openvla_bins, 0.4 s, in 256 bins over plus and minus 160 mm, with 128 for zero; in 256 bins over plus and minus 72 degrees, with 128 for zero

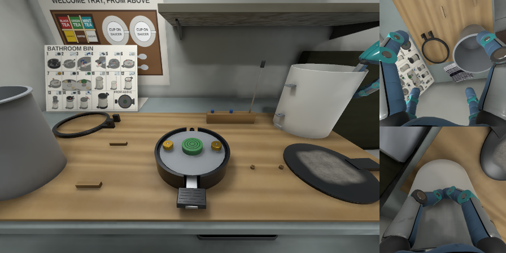R 459 -93 376, -8 80 60, -99 -12 2, 0, tips 0 -5 122, 6 0 123, 0 8 122, -9 0 121. L -269 -232 160, 0 72 70, 42 63 -65, 116, tips 0 64 123, 65 0 123, 0 -65 123, -65 0 123. Base. Head 0 32. Camera 272, 0 -85 -52

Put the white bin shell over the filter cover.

104 111 101 127 138 134 0 129 129 126 126 128 124 129 125 123 130 128 124 128 128 128 128 128 128 235 128 128 128 128 128 128 128 128 128 128 128 128 128 128 128 128 128
